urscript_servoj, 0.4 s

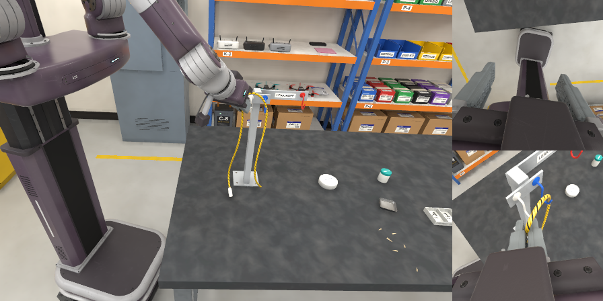R joints -5 29 50 61 78 44 -131, 564 7 326, 29 70 -65, 94 -32 8, 7. L joints -14 0 2 125 0 53 14, 328 121 482, 0 0 -100, 0 -100 0, 94. Torso joints 900. Base. Camera 669 -631 626, -18 80 -57, 96 26 5
servoj([-0.0890, 0.5027, 0.8806, 1.0625, 1.3612, 0.7605, -2.2848]) # right
rq_move(235) # right
servoj([-0.2466, -0.0087, 0.0372, 2.1829, 0.0008, 0.9303, 0.2460]) # left
rq_move(0) # left
set_torso([0.900])
set_base([0.000, 0.000, 0.0000])

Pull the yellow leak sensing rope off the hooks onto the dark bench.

servoj([-0.0998, 0.4980, 0.7767, 1.0319, 1.1506, 0.5799, -2.2426]) # right
rq_move(255) # right
servoj([-0.2463, -0.0078, 0.0381, 2.1815, 0.0003, 0.9305, 0.2461]) # left
set_base([0.000, 0.000, -0.0001])
